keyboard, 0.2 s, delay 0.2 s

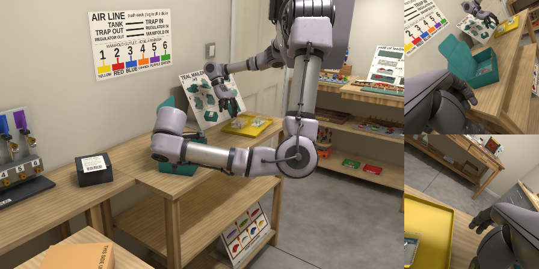R 121 528 1574, -1 100 -1, 58 0 -81, 83, tips 15 -2 124, 25 95 126, 5 96 126, -11 40 66, -27 38 60. L -88 475 928, -2 99 14, 17 14 -98, 31, tips 15 -23 125, 23 -70 126, 5 -70 125, -11 -40 66, -27 -38 59. Base. Camera 638, 0 38 93, 100 0 0

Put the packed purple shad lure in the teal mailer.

R> d22 f8 w29 q9
